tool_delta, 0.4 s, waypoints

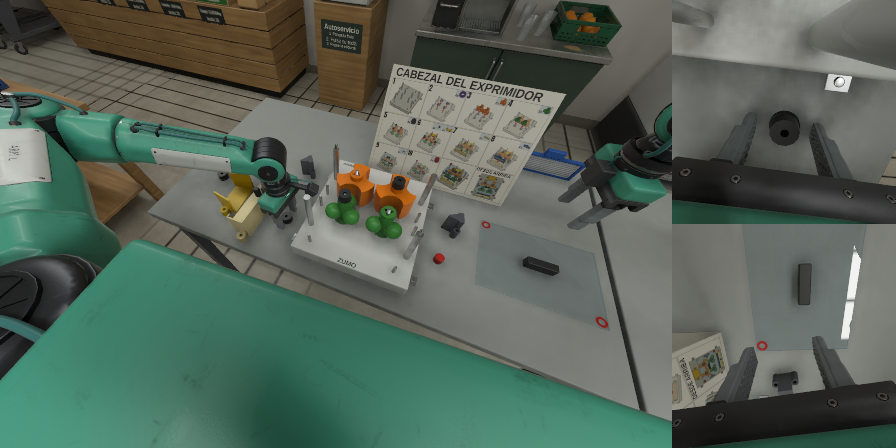R 483 386 281, 0 100 -1, -24 -1 -97, 59. L -142 549 380, 0 100 0, -43 0 -90, 57. Base. Camera 1385, 0 84 54, 100 0 0

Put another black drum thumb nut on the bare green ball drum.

R500500500500500500500 L500500500500500499452 B500500500
